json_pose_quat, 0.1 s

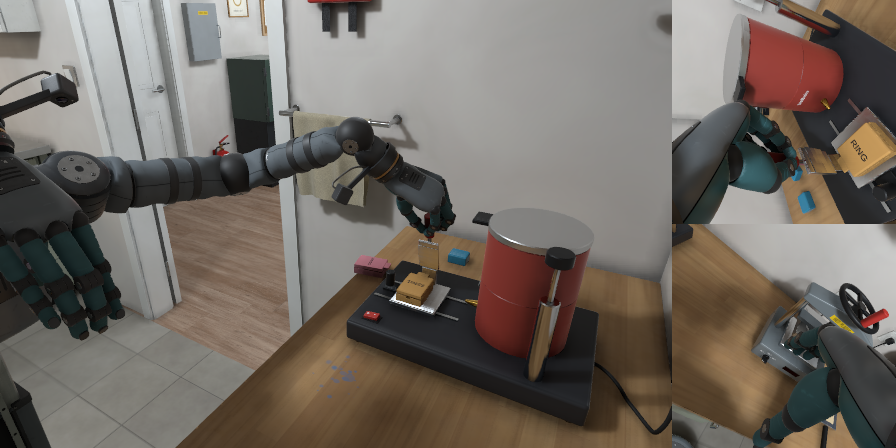R 323 31 325, 0 0 -100, 100 0 0, 96, tips 15 -12 123, 21 106 124, 4 106 125, -13 107 122, -28 104 102. L 483 569 202, 0 49 -87, -100 0 0, 2, tips 16 -40 123, 21 -51 124, 3 -64 125, -12 -54 121, -28 -56 109. Camera 722 -135 557, -47 77 -43, 86 52 -2
{"right": {"position": [0.323, 0.031, 0.325], "rotation": [0.000, 0.708, 0.707, -0.001], "gripper": 0.096, "thumb": [0.015, -0.012, 0.123], "index": [0.021, 0.106, 0.124], "middle": [0.004, 0.106, 0.125], "ring": [-0.013, 0.107, 0.122], "little": [-0.028, 0.104, 0.102]}, "left": {"position": [0.483, 0.569, 0.202], "rotation": [0.179, -0.682, 0.685, 0.181], "gripper": 0.002, "thumb": [0.016, -0.040, 0.123], "index": [0.021, -0.051, 0.124], "middle": [0.003, -0.064, 0.125], "ring": [-0.012, -0.054, 0.121], "little": [-0.028, -0.056, 0.109]}}

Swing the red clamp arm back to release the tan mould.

{"right": {"position": [0.323, 0.030, 0.325]}, "left": {"position": [0.484, 0.593, 0.210], "rotation": [0.182, -0.682, 0.684, 0.182], "gripper": 0.000, "thumb": [0.015, -0.048, 0.120], "index": [0.020, -0.047, 0.123], "middle": [0.004, -0.058, 0.123], "ring": [-0.013, -0.054, 0.121]}}
